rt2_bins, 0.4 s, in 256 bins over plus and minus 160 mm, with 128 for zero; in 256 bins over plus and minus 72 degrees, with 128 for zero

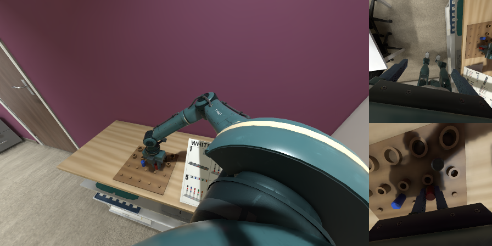R 463 -301 29, 1 0 -100, -94 -35 -1, 22. L 393 140 443, 0 0 -100, 0 -100 0, 110. Base. Head -52 36. Camera 83 -69 630, 50 -64 -59, -79 -62 0

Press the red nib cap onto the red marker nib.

0 128 128 144 128 128 128 228 128 128 128 128 128 128 0 128 128 128 128 128
